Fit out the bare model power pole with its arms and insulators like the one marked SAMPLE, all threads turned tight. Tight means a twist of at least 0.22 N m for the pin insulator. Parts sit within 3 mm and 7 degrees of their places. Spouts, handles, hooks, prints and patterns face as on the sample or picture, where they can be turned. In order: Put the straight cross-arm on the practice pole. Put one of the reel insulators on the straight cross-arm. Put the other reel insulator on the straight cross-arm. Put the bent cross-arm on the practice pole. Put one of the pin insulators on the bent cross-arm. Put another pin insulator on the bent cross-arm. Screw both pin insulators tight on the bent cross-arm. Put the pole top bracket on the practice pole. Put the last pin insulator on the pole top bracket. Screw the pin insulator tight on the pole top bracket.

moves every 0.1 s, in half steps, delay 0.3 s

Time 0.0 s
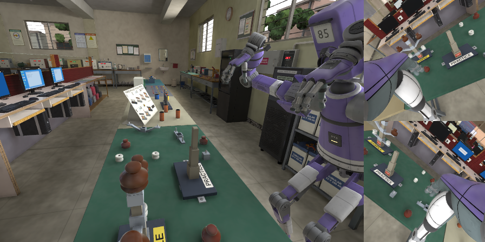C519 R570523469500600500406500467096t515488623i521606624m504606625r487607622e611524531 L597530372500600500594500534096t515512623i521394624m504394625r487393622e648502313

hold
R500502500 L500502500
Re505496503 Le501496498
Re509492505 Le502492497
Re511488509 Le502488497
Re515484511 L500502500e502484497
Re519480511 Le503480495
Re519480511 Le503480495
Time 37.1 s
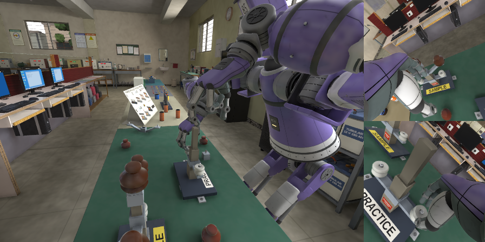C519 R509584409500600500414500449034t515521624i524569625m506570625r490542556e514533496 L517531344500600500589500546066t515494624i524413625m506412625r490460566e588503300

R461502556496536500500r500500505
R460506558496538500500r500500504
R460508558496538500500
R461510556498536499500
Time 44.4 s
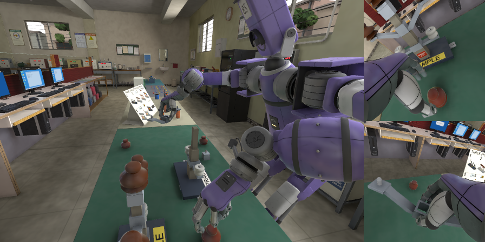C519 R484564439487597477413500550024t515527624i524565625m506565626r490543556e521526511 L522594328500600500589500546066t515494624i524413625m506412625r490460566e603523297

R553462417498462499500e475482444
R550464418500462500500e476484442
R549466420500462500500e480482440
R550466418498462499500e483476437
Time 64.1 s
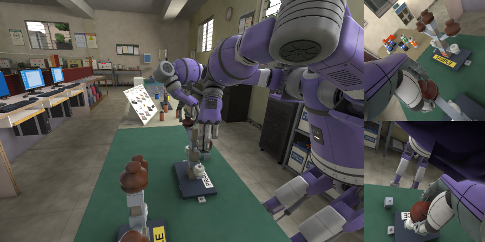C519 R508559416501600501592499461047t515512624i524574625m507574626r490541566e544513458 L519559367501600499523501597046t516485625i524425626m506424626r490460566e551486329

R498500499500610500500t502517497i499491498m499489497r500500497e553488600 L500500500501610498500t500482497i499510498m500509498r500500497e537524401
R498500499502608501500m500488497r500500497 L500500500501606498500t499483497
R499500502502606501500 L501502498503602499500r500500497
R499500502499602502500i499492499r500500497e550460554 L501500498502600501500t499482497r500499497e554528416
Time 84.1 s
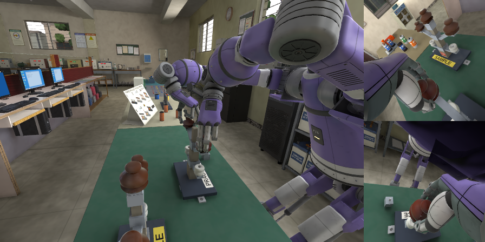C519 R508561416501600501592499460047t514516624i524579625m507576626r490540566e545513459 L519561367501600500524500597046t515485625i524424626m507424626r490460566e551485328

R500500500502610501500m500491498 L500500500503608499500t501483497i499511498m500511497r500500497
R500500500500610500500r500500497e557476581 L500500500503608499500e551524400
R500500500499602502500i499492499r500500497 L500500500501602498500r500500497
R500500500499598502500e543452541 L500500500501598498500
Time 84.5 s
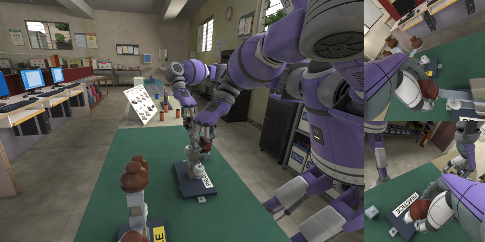C519 R508561416501600501542501409043t514518624i524576625m506575625r490540562e552512479 L519561367501600499583500556043t515482624i523424626m506425626r490460563e557486313

R500500500500588500500r500501498 L500500500503588499500m500509498r500499497e542542436
R500500500500582500500 L500500500502580501500
R501500498500578500500 L500500500502578501500
R501500498500576500500r499501499e500482493 L500500500500578500500t500482497r500499498
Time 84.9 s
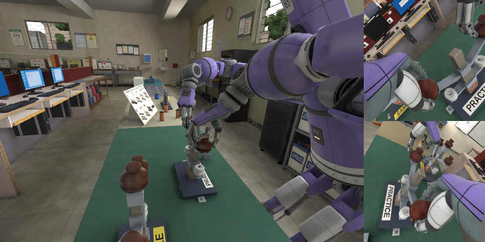C519 R508561416501600501467502406043t514517624i524575625m506575625r490540558e563505493 L519561367501600499599498483042t515483624i523425625m506426625r490460559e567492294

R498500499501578498500e486518492 L499500502501576498500
R498500499501582498500 L499500502500580500500e490550494
R498502499502586501500t504518497r500501499 L499500502500584500500i500509499r500499499e478578499
R498500499503588502500 L501502498501590498500
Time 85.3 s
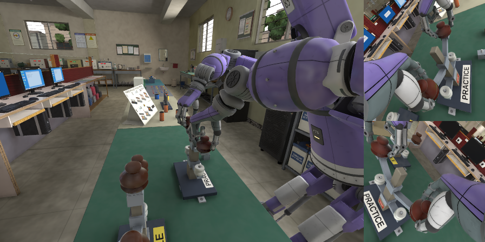C519 R508561416501600501421501439043t514518624i524575625m506575625r490542557e566497493 L519561367501600499573499432042t515483624i523425625m506426625r490459557e573498287

R498500499503596499500 L503502499501598498500
R497502501503606499500e451484414 L502500501501606498500
R498502499503612499500e453480401 L500500500501610498500
R500502500503612499500e459488400 L500502500502610501500
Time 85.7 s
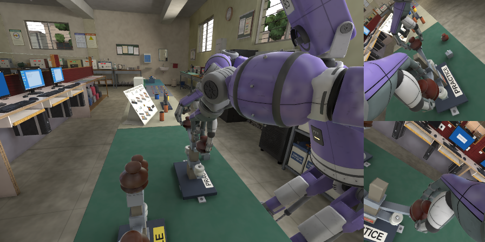C519 R508561416501600500400501496043t514518624i524575625m506575625r490543556e561497487 L518561367501600499521499402042t515483625i524425625m506426625r490457555e568510288

R502500501504612498500e465502405 L500502500502610501500
R502502501504602498500e477492413 L500502500500600500500
R500502500504562498500 L500500500498562499500
R500500500503522499500
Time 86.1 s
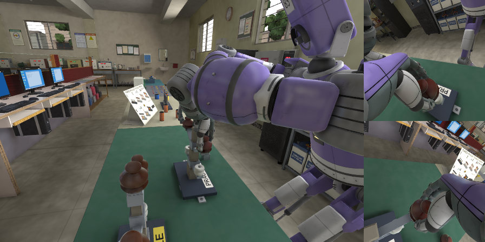C519 R508561416501600499426501567043t515517624i524575625m506574625r490543556e551494469 L519561367501600500446500416042t515483625i524425626m506426626r490457555e556514301

hold
hold
R500500500501498498500t502513498i499495499m500495499 L498502499500498500500t500487498i499506499m500506498
R500500500501494498500t500504500i500498500m500498500 L498502499500494500500t500496500i500502500m500502500
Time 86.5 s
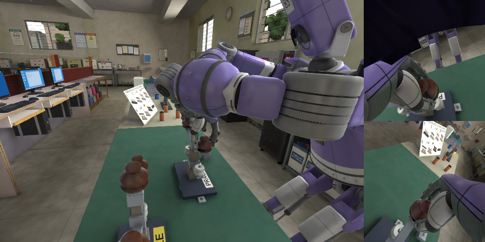C519 R508561416501600500465500594043t515517624i524575625m506574625r490543556e548493457 L519561367501600500413501450042t515483625i524425626m506426626r490457555e550514312

R500500500500480500500t500499500i500501500m500501500 L498500499499480502500t500501500i500499500m500499500
R500502500500462500500t499499500i500501500m500501500 L500500500499462502500t501502500i500499500m500499500e516496468
R500502500498432499500t500498500i500502500m500502500e517488547 L500500500499430502500t501502500i500498500m500499500
R500500500498406499500t499498500i500502500m500503500 L500500500500404500500t501502500i500498500m500498500
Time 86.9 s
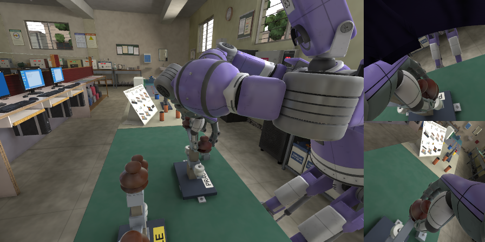C519 R508561416501600500464500593044t515517624i524576625m506575625r490543556e548493457 L519561367501600500414501448043t514483625i524425626m506425626r490457555e550514312

R500500500498392499500t500495500i500505500m500507500r500499502e537494588 L498500499500392500500t500505500i500493500m500493500r500501502e562490418
R500500500498392499500t500496500i500505500m500507500r500499505 L498500499499392502500t500504500i499494500m500493499r500501505
R500500500498392499500t500498500i500503500m500504500r500499505e545514591 L500498500501392503500t500502500i499496500m500496500r500501506
R500500500496398500500r500499505 L501498503501396503500i499500500m500499500r500501505
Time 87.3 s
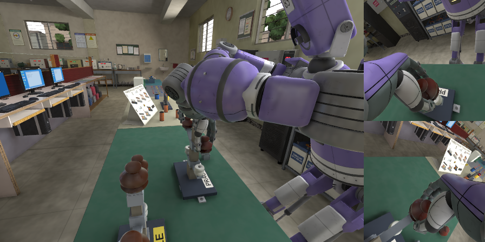C519 R508561417502600501425501566048t515514625i524578625m506577625r490543556e552491467 L519561367501600499448499415048t515486625i525422626m506423626r490457555e557514301

R500500500496404500500r500499505 L500498500502402501500m500501500r500501505e543456470
R500500500498414499500r500499504e532516549 L500500500502414501500r500501505
R499500502498418499500r500499503 L500500500500418500500
R497498501497422501500 L502500501500420500500e498492503
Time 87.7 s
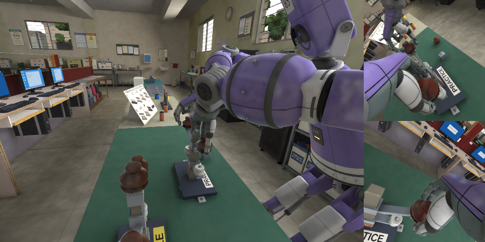C519 R508561416502600501400502493057t515511625i524582625m506583625r490542561e561493486 L518561367501600498525498403057t514489625i524417626m506417626r490459561e569509288

R497502501498422499500 L500500500500422500500e486514508
R497500501498418499500e491558508 L497500501501418503500
R500502500498416499500 L497500501499414502500
R501502503498410499500e471570483 L497498501499408502500e452478555
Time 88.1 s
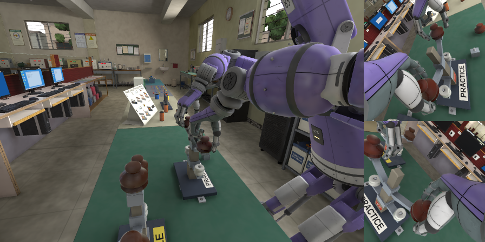C519 R508561416502600501423502437057t515511625i524582625m506583625r490540565e566497493 L519561367501600499576498435056t515489625i523418626m506418625r490460566e572502286

R500496500497398501500 L498496499499400502500
R500502500498392499500 L498500499498394499500e439474589
R499500497497388501500 L498500499498388499500e441474598
R501502498497390501500 L500500500497390501500e451476596
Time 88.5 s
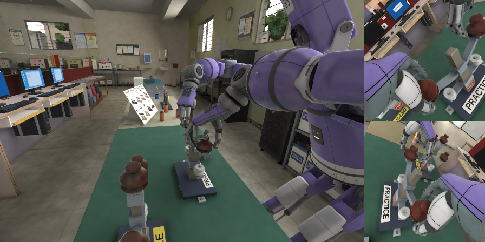C519 R508561416502600501474501403056t515511625i524582625m506583625r490540566e562510493 L519561367501600499600499492056t515489625i523418626m506418625r490460566e565502293

R503502499500388500500e450496395 L503500499497388501500e465458600
R500498500502388501500 L503500499498388499500e479446601
R500498500502388501500 L500500500498388499500e489448595
R500500500502408501500e479484412 L500498500497408501500e495462576
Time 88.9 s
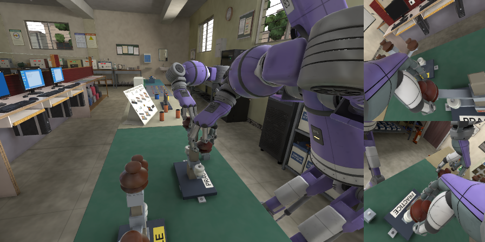C519 R508561416502600499551499414056t515511625i524582625m506583625r490540566e551516477 L518561367501600500576499565056t515489625i523418626m506418625r490460566e553497311

R499500502502454501500 L500498500497454501500
R499498502 L500498500500488500500
hold
hold
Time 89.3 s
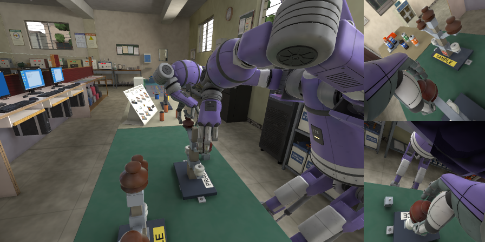C519 R508561416502600499596498474056t515511625i524582625m506583625r490540566e544513456 L519561367501600499509501600056t515489625i523418626m506418625r490460566e550487330

R500500500502502501500t500505500i500495500m500495500 L500502500500504500500t500495500i500504500m500505500
R500500500502504501500 L500500500500506500500
R500500500502506501500i500495500m500495500 L500500500500506500500i500505500m500505500
R500500500500510500500t500504500i500495500m500495500 L500500500500510500500t500496500i500505500m500505500
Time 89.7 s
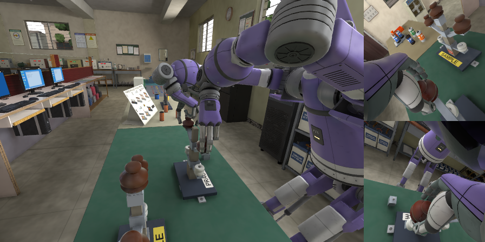C519 R508561416502600500598498479056t515511625i524582625m506583625r490540566e544513454 L519561367501600499503501600056t515489625i523418626m506418625r490460566e550487331

R500500500500524500500t500504500i500495500m500495500 L500500500500524500500t500496500i500506500m500505500
R500500500500544500500t500499500i500499500m500499500 L500500500500544500500t500501500i500506500m500502500e511486481
R500500500502574501500t501507499i499497500m500497499 L500500500501572498500i500504500m500500499
R499502502502598501500t502516497i499494499m500494498r500500497e532498597 L500500500501596498500t500491499i500504499m500504499r500500499
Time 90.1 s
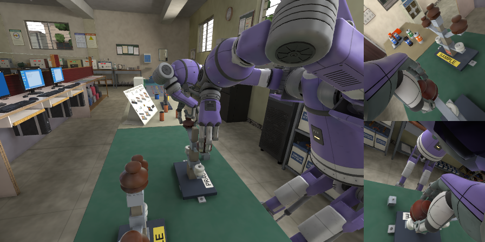C519 R508561416501600500597499475047t515515625i524577625m506577625r490540566e544513455 L518561367501600499508501600047t515485625i523423626m506423626r490460566e550487331

R497502501500608500500t503522496i499491498m500491497 L501500503503608499500t500482497i500506498m500508498r500500497e527508414
R500500500500612500500t503520496 L502500501503612499500t501476495i499509497m500510497
R500500500500614500500t502520496i499489498m499488497r500500497e556480595 L500502500503612499500i499510498r500500497
R499500502502610501500t502520496 L500500500502610501500t500479496i499511498m500511497r500500497
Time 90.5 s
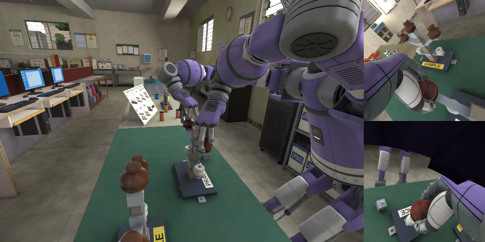C519 R508561416501600501572500431044t514517624i524575626m506576625r490540565e548513469 L518561367501600499555500583045t516486625i524427626m506425625r490460566e554484323

R499500502501604503500r500500497 L500500500502604501500e552548403
R500500500499594502500r500501497e541452537 L499500497501594498500t499479496r500500497
R500500500499568502500 L499498497502568501500
R499500502500534500500 L497498498502532501500r500499497
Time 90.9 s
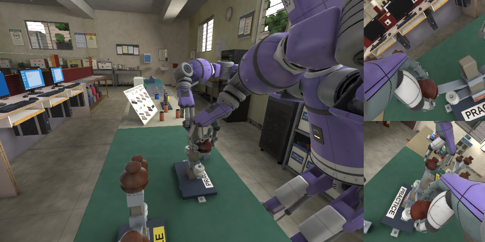C519 R508561416502600501499501400043t515518624i524575625m506576625r490540561e559509488 L518561367501600499599499516042t517483624i524426625m506425625r490460562e562488302

Rt502521496m500489498r500501498 L498500499
hold
R500498500500500500500 Lr500499498
Rr500501499
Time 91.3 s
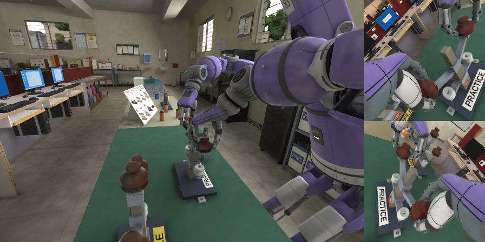C519 R508561416501600500451501413043t515517624i524575625m506575625r490541558e565502494 L519561367500600499594500467042t517483624i524426625m506425625r490459559e569495291

R500500500
R499500502500516500500e504480498 L500500500500518500500
R499500502503546499500 L501500498501548498500
R500500500503568499500 L501500498501568498500
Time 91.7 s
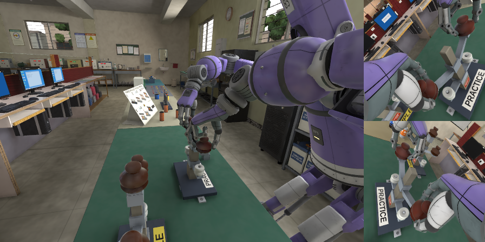C519 R508561416501600500451501413043t516517624i524575625m506575626r490542556e565502494 L518561367501600499594499467042t516483624i524427625m506425625r490458556e569495291

R502502501503576499500e499490495 L499500497500574500500
R500502500502578501500e488516493 L498500499502578501500e501536487
R496500502499560502500 L500500500503560499500
R496500500499530502500 L500500500503530499500
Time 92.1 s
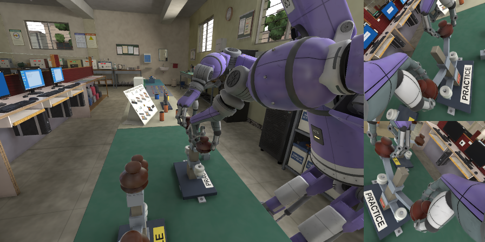C519 R508561416502600501424502435043t516518624i524575625m506575626r490543556e566495493 L519561367501600499577498436042t516483624i524426625m506425625r490458556e572496288

hold
Rt500521496m500490497
R500500500
R500500500501522498500 L500500500500522500500e494526499
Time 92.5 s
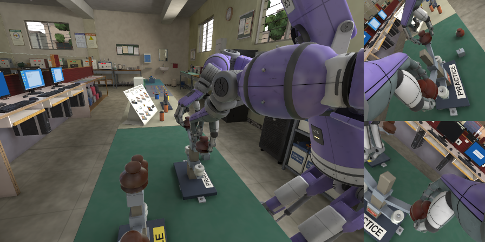C519 R508561416501600500406501465043t516517624i524574625m506575626r490543556e564497491 L519561367501600499551499414042t516483624i524427625m506425625r490458556e572502286

R500500500501558498500 L500500500500556500500
R498500499503584499500 L499502497501582498500
R499500502502592501500e463476432 L501500498501592498500t498480496r500499500
R499500502502576501500 L502500501503578499500
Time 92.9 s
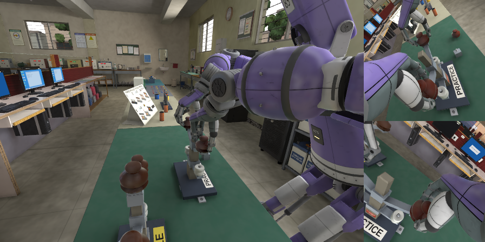C519 R508561416502600500403502477043t515517625i524574625m506575625r490543556e563496490 L519561367501600499540499408042t516483624i524427625m506425625r490458556e571504286

R498500503502538501500t508522496i498493499 L502500501502540501500
Rt512523496 Lt494480496
Lt492480495
Rt514523496
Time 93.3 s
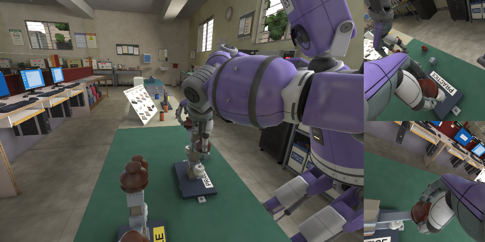C519 R508561416502600500405501531042t507516624i525572625m507575625r490543556e556492478 L518561367501600500486500401041t519483625i523426625m505426625r490457556e564511292

L503500499500526500500
L503500499500570500500t491479495
L504500500500578500500t489480495e457504554
Rt512524495 L506500501498546499500t483480495i501513498
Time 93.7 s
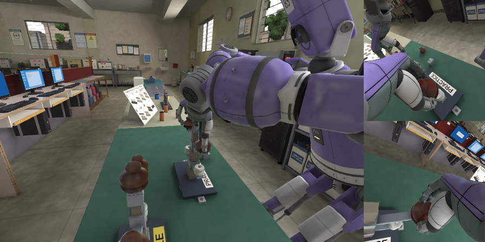C519 R508561416501600500405501532043t510516624i525572625m507574625r490543556e556492477 L518561367501600500483500401041t520483624i523426625m505426625r490457556e563511293

R497498501 L508500498498520499500
Rt513524495
hold
Rt507513499i499497499m499496499 Lt493490499i500506499m502503499
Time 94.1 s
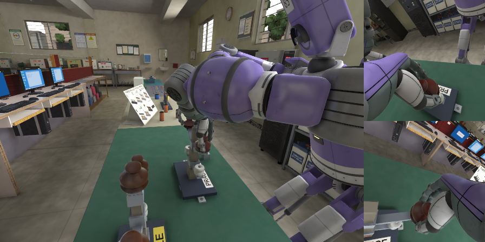C519 R508561416502600500405501532043t511515624i525572625m507574625r490543556e556492477 L518561368501600500449500414039t529482624i523426626m503430625r490457556e557512301

R497500501500498500500t499500500i501500500m500500501 L505500499500506500500t500499500i499500500m501500500
R497500501500490500500t499499500i500501500m500501500 L505500499498496499500t500501500i500499500m500499500
R500500500500480500500t500499500i500502500m500502500 L506500497497484501500t497502500i500499500m500498500
R502500501498454499500t500499500i499503500m500503499 L504500498497458501500t497503500i500499500m500497500
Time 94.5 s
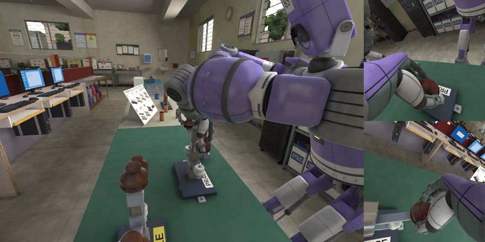C519 R508561416501600501405501532044t512514625i525572625m506574625r490543556e556492477 L518561368501600500449500414038t531481624i523426626m502430625r490457556e557512301

R502500501498420499500t500498500i500503500m500503500 L501500498497422501500t498504500i500498500m500497500
R502500501498420499500t501494500i499511500m500508500r500499504e536516558 L501498498499422502500t493509500i500491499m501488500r500502504e546484453
R500500500497456501500t502494500i499511500m500509500r500498506 L500498500502458501500t490509501i500490499m503487500r500501505
Rt502497500r500497507 Lt489506501i500493500m503490500r500501505
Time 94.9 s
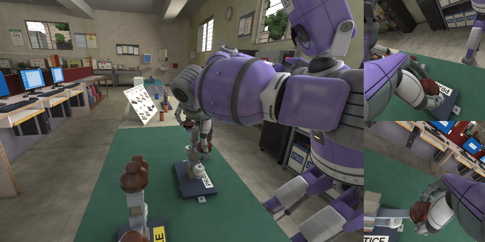C519 R508561416502600501400502508049t512512625i525575625m506576625r490543556e558493481 L519561367502600499470500405044t530484624i523423626m502427625r490457556e559512297

R498500499500498500500t502499500r500499505 Lt492502500m503496500r500501505
Rr500500504 Lt495500500r500501505
Lt497500500r500501504
R501496498t501499500i500502500m500502500 L501496498t498500500
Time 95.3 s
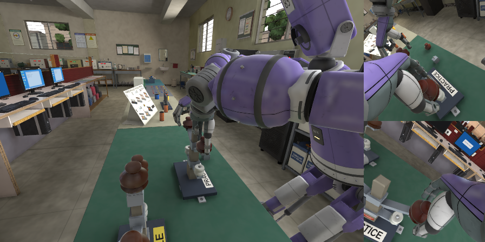C519 R508561416501600500402501479063t514507625i524585625m506585625r490540562e562496489 L518561367501600500497500400063t520493624i523414625m505415625r490458561e565510291

R500490500 L500488500499498502500
R500474500i500501500 L500472500
R502454501 L500452500500498500500
R498450515500492500500 L507444504500490500500
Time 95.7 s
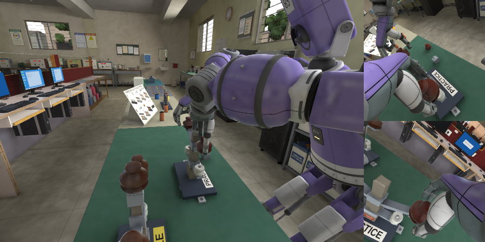C519 R508561416501600501402501479065t515507625i524587625m507587625r490541565e562495489 L519561367501600500497500400063t516493624i523414626m506414625r490459566e565510291

R489464540500478500500 L519448516500476500500e517466491
R484486560500468500500 L531468527500466500500e520466489
R480500570500466500500 L540494535500464500500
R479512571500466500500 L543516537500464500500
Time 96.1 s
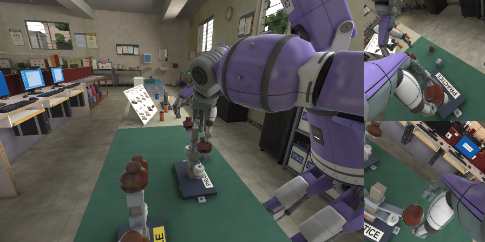C519 R507552418501600501403501474066t515506625i524587625m507587625r490541565e565493490 L520551368501600499503499400063t515492624i523414626m506414625r490460566e566507290

R480518570499466502500e532532537 L543526537500464500500
R483524569499466502500e527530529 L543530537500464500500
R482532566500466500500e521532524 L542532536501464498500
R484540560500466500500e510534515 L540534535501462498500
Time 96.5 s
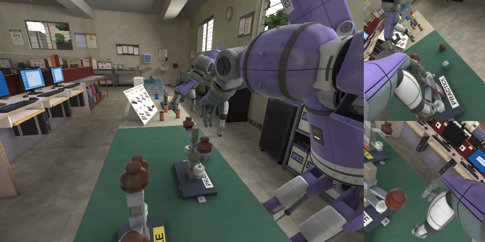C519 R503552433501600501413501451066t515506625i524587625m507587625r490541565e573498500 L528550375501600499530499405063t515492624i523414626m506414625r490460566e570501288

R486550552500464500500 L537536535500462500500
R489560542501464503500 L535538539500462500500
R491568532501466503500 L531538541502462501500
R493562519500470500500 L523538544502464501500
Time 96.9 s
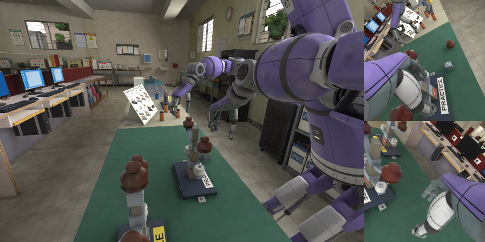C519 R500560447501600500427501431066t515506625i524587625m507587625r490541565e577505505 L537557383501600499554499416063t515492624i523414626m506414625r490460566e569497290

R498552508500474500500 L518538545502464501500
R499534502502484501500 L510538547502464501500
R500516500502494501500 L507538548500462500500e446520584
L501538549500462500500e452524595
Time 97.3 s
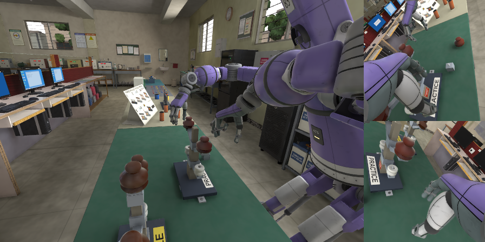C519 R498572452500600500444500417066t515506625i524587625m507587625r490541565e575513505 L543565390501600500572499431063t515492624i523414626m506414625r490460566e560498300

L494538550500464500500e459528594
L487538550500464500500e468530590
L483538550500462500500e475532587
L480534546500464500500e483532581
